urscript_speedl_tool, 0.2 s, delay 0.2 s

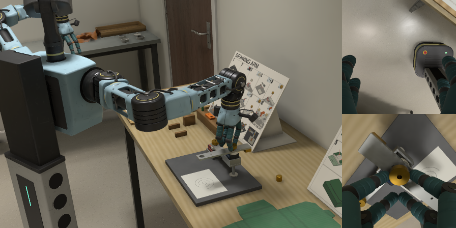R 133 697 1313, -8 100 4, -47 0 -89, 24, tips 17 -19 130, 19 21 131, -19 6 131, -19 -9 131. L -526 540 2043, 0 100 0, 77 0 -64, 112, tips 19 66 131, 19 -66 131, -19 -66 131, -19 66 131. Base. Camera 830, -3 40 91, 100 8 0

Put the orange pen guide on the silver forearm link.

speedl(in_tool([0.000, 0.000, 0.000, 0.00, 0.00, 0.00]), a=5) # right
rq_move(173) # right
set_thumb([0.001, 0.022, 0.000]) # right
set_index([0.000, -0.022, 0.000]) # right
set_middle([0.000, 0.000, 0.000]) # right
set_ring([0.000, 0.000, 0.000]) # right
speedl(in_tool([0.000, 0.000, 0.000, 0.00, 0.00, 0.00]), a=5) # left
rq_move(0) # left
set_thumb([0.000, 0.000, 0.000]) # left
set_index([0.000, 0.000, 0.000]) # left
set_middle([0.000, 0.000, 0.000]) # left
set_ring([0.000, 0.000, 0.000]) # left
set_base([0.000, 0.000, 0.00])
